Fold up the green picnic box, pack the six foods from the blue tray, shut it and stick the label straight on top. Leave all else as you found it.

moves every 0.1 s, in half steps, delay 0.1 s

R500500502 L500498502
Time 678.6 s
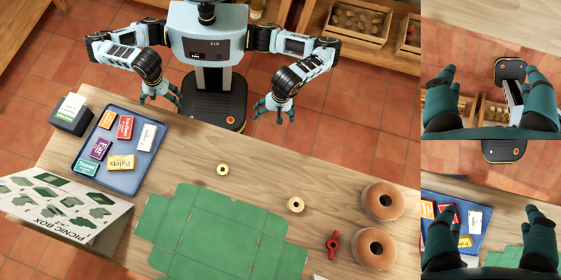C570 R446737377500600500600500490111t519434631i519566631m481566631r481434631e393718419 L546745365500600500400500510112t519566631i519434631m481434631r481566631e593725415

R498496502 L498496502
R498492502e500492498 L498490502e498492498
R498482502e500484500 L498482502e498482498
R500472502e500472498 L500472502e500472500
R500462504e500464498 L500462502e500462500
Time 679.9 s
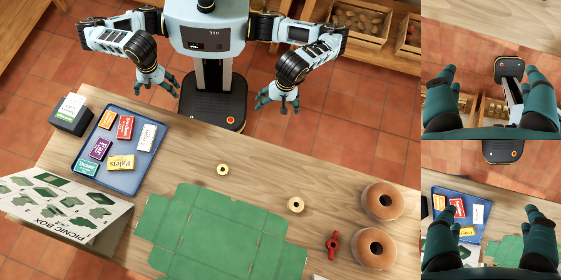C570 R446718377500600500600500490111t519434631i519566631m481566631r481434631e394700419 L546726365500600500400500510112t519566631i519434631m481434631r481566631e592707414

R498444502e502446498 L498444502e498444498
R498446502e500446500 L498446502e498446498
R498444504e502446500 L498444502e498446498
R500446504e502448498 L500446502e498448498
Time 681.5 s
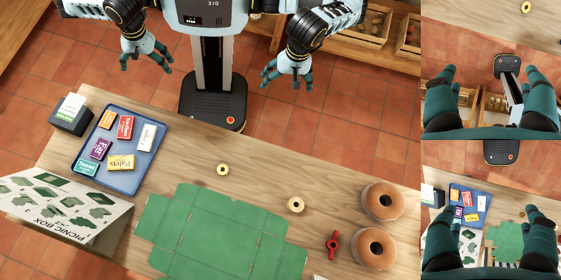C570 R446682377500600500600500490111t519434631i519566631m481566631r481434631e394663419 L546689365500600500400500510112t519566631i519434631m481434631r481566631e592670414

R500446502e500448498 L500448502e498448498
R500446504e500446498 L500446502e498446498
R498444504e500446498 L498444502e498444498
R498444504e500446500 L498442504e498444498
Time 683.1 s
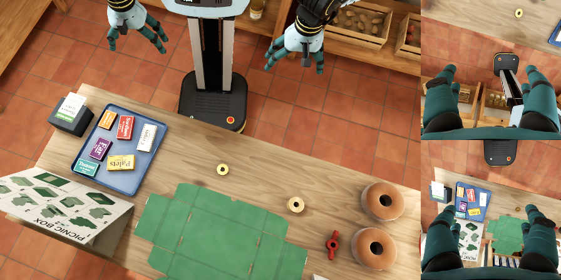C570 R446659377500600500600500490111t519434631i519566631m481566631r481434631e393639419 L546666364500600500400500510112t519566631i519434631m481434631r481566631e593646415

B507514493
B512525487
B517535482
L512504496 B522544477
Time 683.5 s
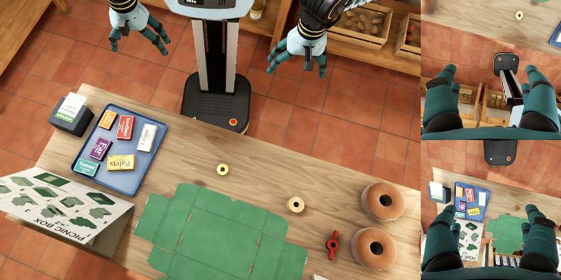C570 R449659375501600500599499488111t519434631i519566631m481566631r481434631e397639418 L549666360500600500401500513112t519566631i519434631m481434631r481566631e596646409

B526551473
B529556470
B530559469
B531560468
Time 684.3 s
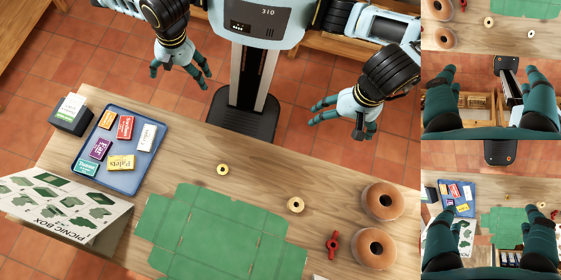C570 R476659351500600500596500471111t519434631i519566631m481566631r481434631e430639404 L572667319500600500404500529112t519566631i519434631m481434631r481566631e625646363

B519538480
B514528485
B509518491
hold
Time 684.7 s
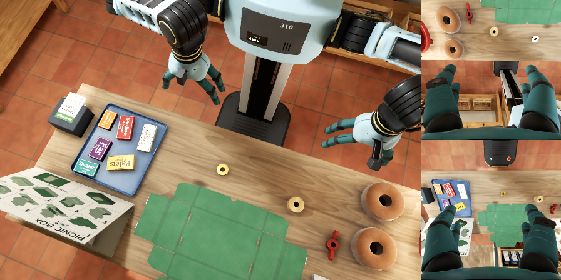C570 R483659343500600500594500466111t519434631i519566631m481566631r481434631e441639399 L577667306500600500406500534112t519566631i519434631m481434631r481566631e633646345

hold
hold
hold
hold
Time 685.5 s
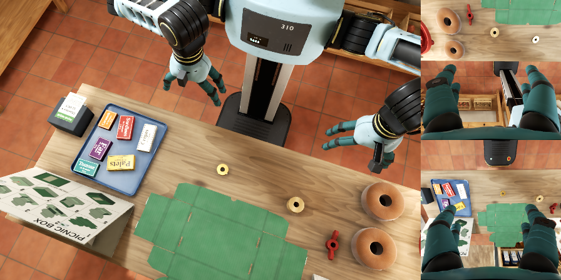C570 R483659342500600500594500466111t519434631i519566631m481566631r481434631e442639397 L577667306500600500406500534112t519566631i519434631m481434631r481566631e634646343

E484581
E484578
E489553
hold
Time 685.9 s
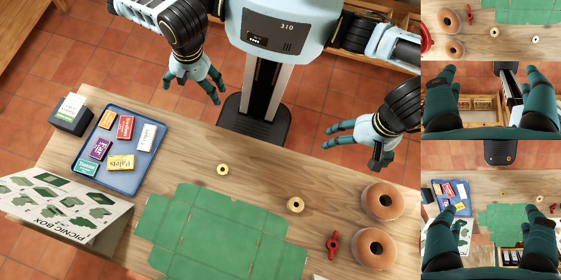C570 R483659343500600500594500466111t519434631i519566631m481566631r481434631e442639397 L577666306500600500406500534112t519566631i519434631m481434631r481566631e634646343

hold
hold
hold
hold
hold
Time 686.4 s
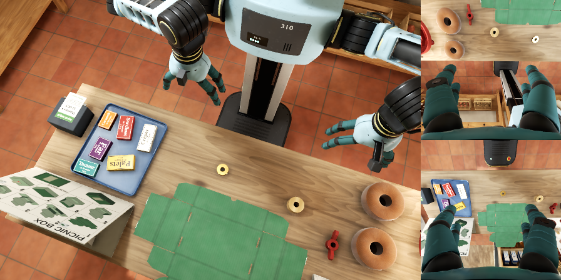C570 R483659343500600500594500466111t519434631i519566631m481566631r481434631e442639397 L577666306500600500406500534112t519566631i519434631m481434631r481566631e634646343

hold
R503502503499498498500
R511506500498492494500
R524512495498482488500e499502498
R537520491495472481500e498502501
R555528486494462472500e498502501
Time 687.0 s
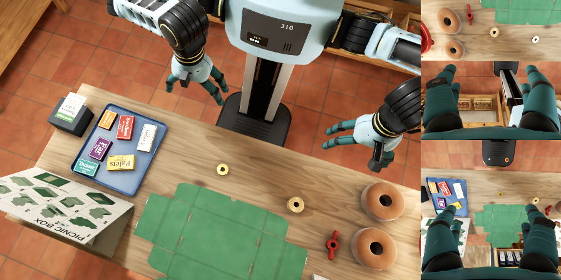C570 R486660342504600499596496471111t519434631i519566631m481566631r481434631e442640397 L577666306500600500406500534112t519566631i519434631m481434631r481566631e634646343

R571536485491452465500e494506502
R586540483486444456500e494508500
R598540483481440447500e491510503
R608536482473440439500e489512504
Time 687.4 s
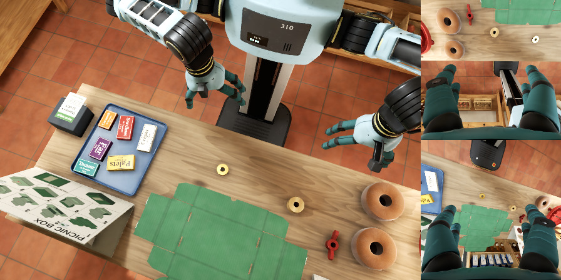C570 R498666339524597498597476499111t519434631i519566631m481566631r481434631e442640397 L577666306500600500406500534112t519566631i519434631m481434631r481566631e634646343

R616530479464442432500e487512505
R616524474456448427500e485514506
R609516466447458426500e485514506
R593510453438472425500e483516506
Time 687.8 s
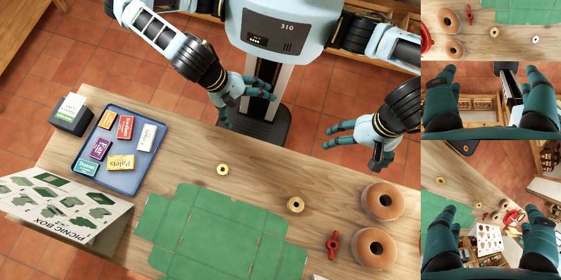C570 R518671335559581495576447537111t519434631i519566631m481566631r481434631e440641398 L577666306500600500406500534112t519566631i519434631m481434631r481566631e634646343

R572506435431492429500e483518506
R542508418425512440500e482518509
R510512411420530457500e483514513
R485510418417538477500e487502517
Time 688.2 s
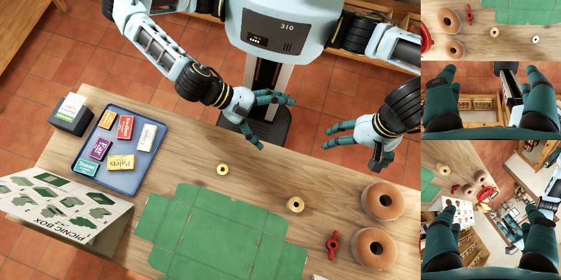C570 R531672323584547474551442563111t519434631i519566631m481566631r481434631e438644398 L577666306500600500406500534112t519566631i519434631m481434631r481566631e634646343

R475502439419538500500e493488522
R477492460423536522500e503474520
R486492469430538543500e517464511
R496510467447548558500e537458491
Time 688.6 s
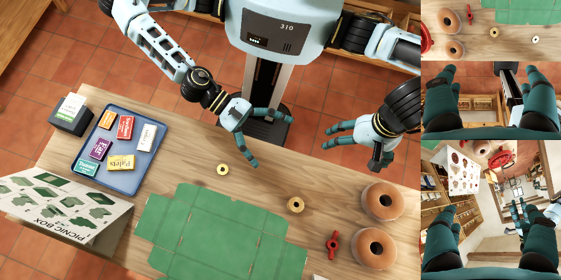C570 R528671312577526441564473572111t519434631i519566631m481566631r481434631e437643401 L577666306500600500406500534112t519566631i519434631m481434631r481566631e634646343

R500540464471558566500e556462467
R493570464499568562500e566480442
R484596461530578536500e565514416
R478610457552590498500e558558396
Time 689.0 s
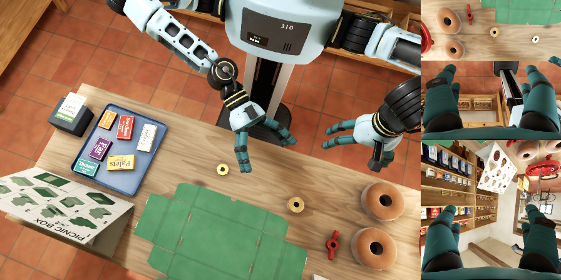C570 R526678305543536417587509549111t519434631i519566631m481566631r481434631e444637398 L577666306500600500406500534112t519566631i519434631m481434631r481566631e634646343

R475618462562600465500e551596390
R477626479566606448500e546620398
R474634505569602451500e540628417
R462646529575588466500e530632438
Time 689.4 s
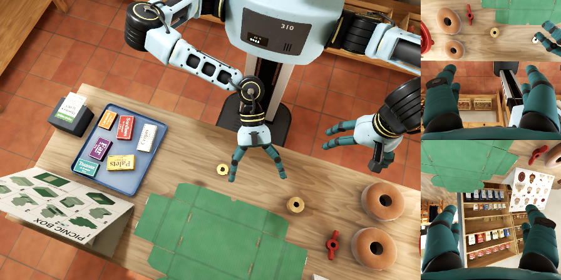C570 R522698298505562422599485495111t519434631i519566631m481566631r481434631e452649381 L577667306500600500406500534112t519566631i519434631m481434631r481566631e634646343

R438658553586562483500e507628466
R421662569592530496500e491616486
R415648576587502498500e476596505
R425622574575486496500e471576515
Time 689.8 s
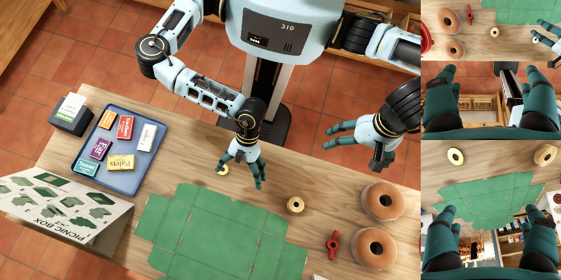C570 R512724307491591460589489455111t519434631i519566631m481566631r481434631e454670374 L577666306500600500406500534112t519566631i519434631m481434631r481566631e634646343

R439594567561482492500
R457570556548482491500
R471548543535486491500
R481530528523490494500
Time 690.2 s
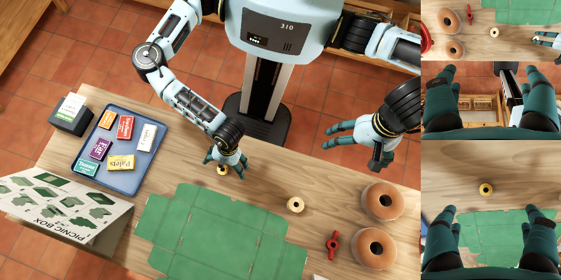C570 R502740318497600493593500462111t519434631i519566631m481566631r481434631e450680376 L577666306500600500406500534112t519566631i519434631m481434631r481566631e634646343

R487514517
R495506508
hold
hold
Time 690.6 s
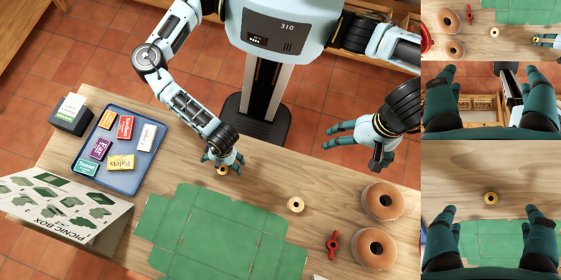C570 R500743321500600500594500465111t519434631i519566631m481566631r481434631e449683377 L577666306500600500406500534112t519566631i519434631m481434631r481566631e634646343

hold
hold
R499498503
R498498505
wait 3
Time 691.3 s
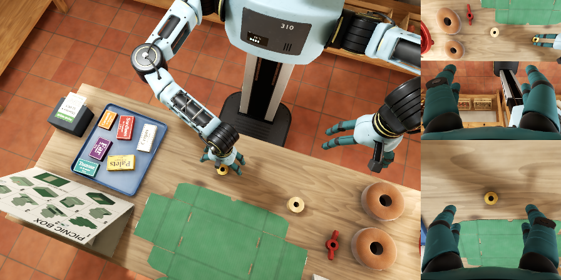C570 R500743321500600500594501465111t519434631i519566631m481566631r481434631e449683377 L577666306500600500406500534112t519566631i519434631m481434631r481566631e634646343

R499504503t500508500i500492500m500492500r500508500 L496516500500520500500t500492500i500508500m500508500r500492500e498500501
R499510503t500512500i500488500m500488500r500512500 L492536496499542498500t500488500i500512500m500512500r500488500e500504500
R499514503t500511500i500488500m500488500r500511500 L490564491501570497500t500489500i500512500m500512500r500488500e502516493
R499516503499500498500t500511500i500489500m500489500r500511500 L486582486501590497500t500489500i500511500m500511500r500489500e501528487
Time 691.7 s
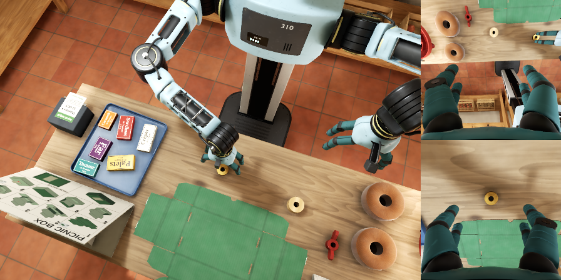C570 R500744321500600500594501465102t519441631i519560632m481560632r481440632e449683377 L576669305500600500410500543103t519559631i519440631m481440631r481560631e634646343

R499516503t500511500i500489500m500489500r500511500 L486596484501604497500t500489500i500511500m500511500r500489500e502536482
R499518503t500511500i500489500m500489500r500511500 L485600482501610497500t500497500i500504500m500504500r500496500e499538481
R499518503t500511500i500489500m500489500r500511500 L485602482501612497500t500488500i500520500m500520500r500480500e499540481
R500518504t500500499i500500499m500500499r500500499 L485602482501612497500t500499500i500501500m500501500r500499500e495538481
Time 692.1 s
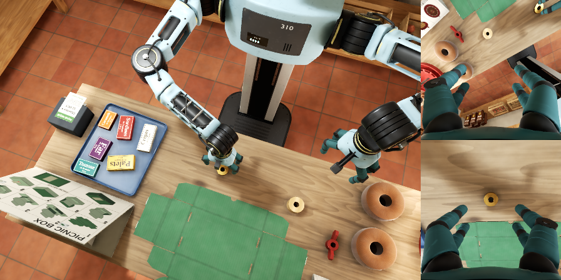C570 R500747321500600500594500465075t519455631i519547631m481547631r481453632e449685378 L574684302502600500446501584079t519547631i519452631m481452631r481548631e635651341

R500516504t500507499i500489499m500489499r500512499 L485604482501614497500t500488499i500517499m500517499r500483499e493538481
R500516504t500504500i500496500m500496500r500504500 L482606481501614497500t500502499i500496499m500496499r500504499e491536482
R499516503i500495500m500495500r500505500 L482608481502614499500e491538482
R499516503t500509500i500487499m500487499r500512499 L482610479503614501500t500505500e489544481
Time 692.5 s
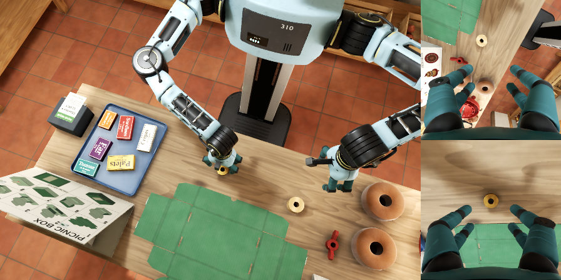C570 R500750321500600500594500465060t519462631i519538631m481538631r481462631e449686378 L572701299504600500508500600059t519539631i519463631m481463631r481537631e634658338

R499516503t500499500i500499500m500499500r500501500 L482614479503614501500
R501518502t500498500 L481616477501614504500
R501518502 L479618478501614504500
R499516503 L479618478501614504500
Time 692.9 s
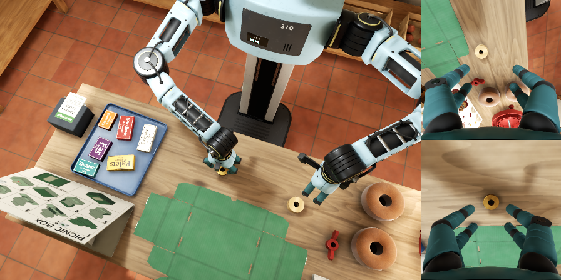C570 R500753321500600500594500465053t519464631i519534631m481534631r481466631e449687378 L569720295504600499567498574071t519544631i519457631m481457631r481543631e632665335

R499516503 L479616478501612504500e472540481
R499516503 L479612478501610504500
R500518504 L482598481501596504500
R500516504 L486580484501578504500
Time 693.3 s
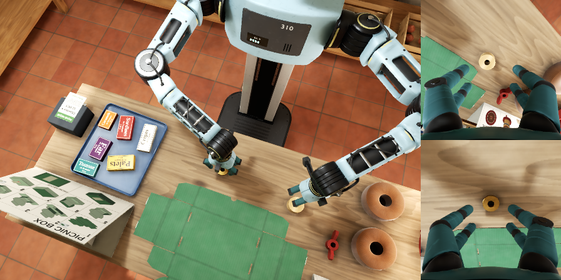C570 R500756321500600500594500465057t519463631i519536631m481536631r481464631e449689378 L565740290501600500598499518071t519544631i519456631m481456631r481544631e628672332

L490550491501548502500
R499504503 L496524495498524501500
L498506501498508501500
hold
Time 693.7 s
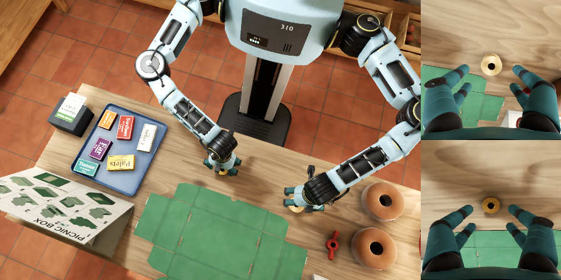C570 R500758321500600500594500465057t519463631i519536631m481536631r481464631e450690378 L563751288500600501599500483071t519544631i519456631m481456631r481544631e625677330

hold
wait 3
L500496504
hold
hold
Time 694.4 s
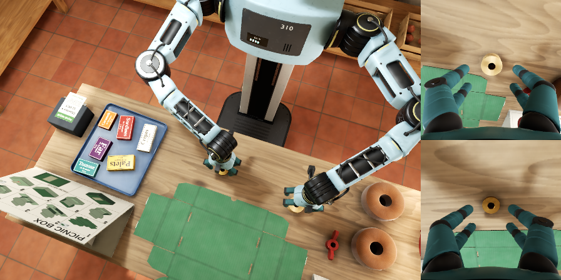C570 R500758321500600500594500465057t519463631i519536631m481536631r481464631e450690378 L563751288500600500598500482071t519544631i519456631m481456631r481544631e625677330

hold
R499516503 L499518503
R501532504 L501538502
R501546504 L501556504
